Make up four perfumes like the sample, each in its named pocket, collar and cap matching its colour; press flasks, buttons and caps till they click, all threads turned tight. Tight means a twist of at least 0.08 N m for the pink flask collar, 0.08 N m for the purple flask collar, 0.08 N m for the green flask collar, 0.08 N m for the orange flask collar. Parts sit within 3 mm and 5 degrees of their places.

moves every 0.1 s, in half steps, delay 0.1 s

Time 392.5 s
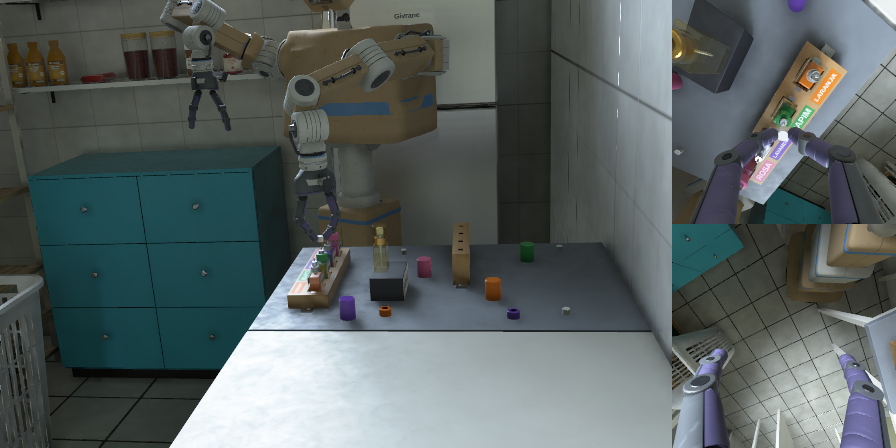C515 R408568768500600500578500438126t500426646i500574647e389492818 L484615637501600501409501458009t500512646i500486646e519529679

hold
L506498502498500502500
hold
L506498504
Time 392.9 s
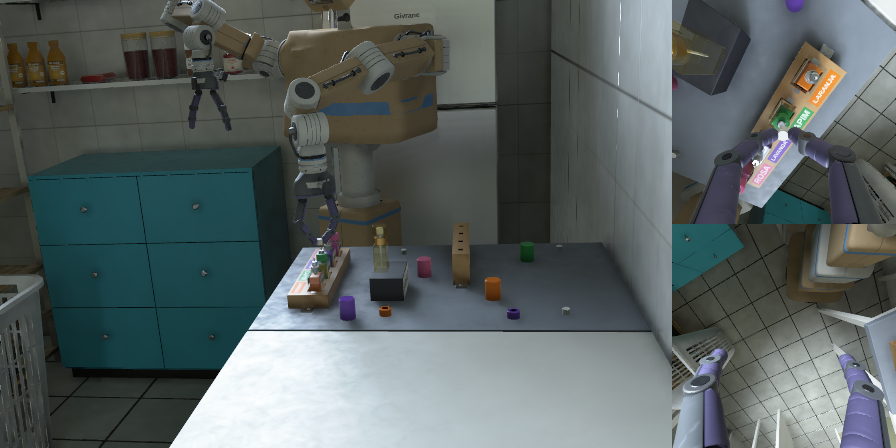C515 R408568768500600500578500438126t500426646i500574647e389492818 L484616636500600500409500458009t500512646i500486646e518531679

hold
hold
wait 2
L508498506
L510498506
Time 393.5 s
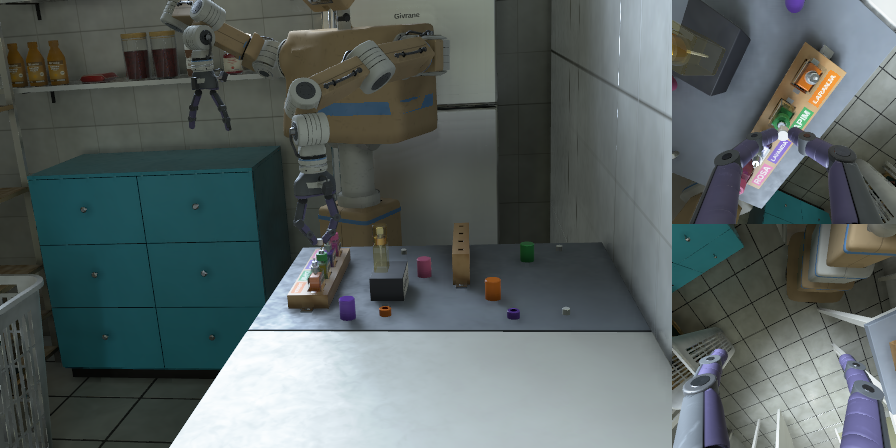C515 R408568768500600500578500438126t500426646i500574647e389492818 L484616636500600500409500458009t500512646i500486646e519530679

hold
hold
hold
L504502506502500496500
